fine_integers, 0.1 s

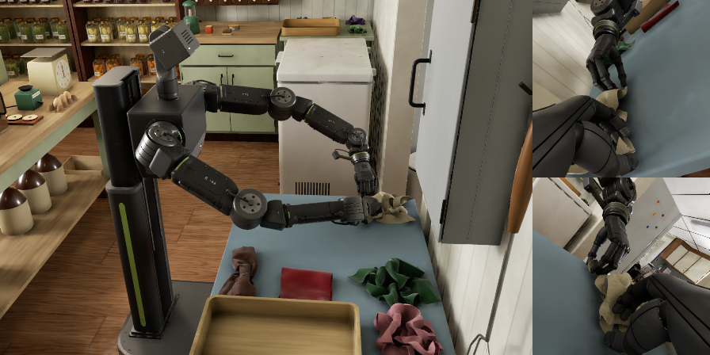R 680 -52 781, 19 38 -91, 41 81 42, 21, tips 13 23 105, 20 57 105, 5 57 105, -9 34 55, -18 33 50. L 667 85 775, 5 -16 -99, -30 94 -17, 20, tips 13 -23 104, 20 -55 105, 5 -56 105, -9 -34 55, -18 -33 50. Base. Camera 561 -1469 1675, -13 87 -47, 99 13 -3
67953,-5213,78064,6923,28929,6433,2117,1265,2313,10451,1973,5685,10515,516,5694,10513,-866,3352,5540,-1787,3295,4995,66651,8547,77541,-4792,30698,-2662,1977,1256,-2331,10430,1985,-5538,10537,523,-5598,10496,-876,-3421,5519,-1811,-3288,4979,0,0,0

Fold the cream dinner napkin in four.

68273,-4450,77955,6914,28923,6425,1449,1263,2737,10353,1973,5349,10467,516,5358,10465,-766,3352,5541,-1760,3283,5022,66651,8641,77547,-4791,30695,-2657,1659,1308,-2608,10381,1985,-5356,10490,524,-5456,10449,-876,-3321,5520,-1743,-3298,4911,8,-1,0
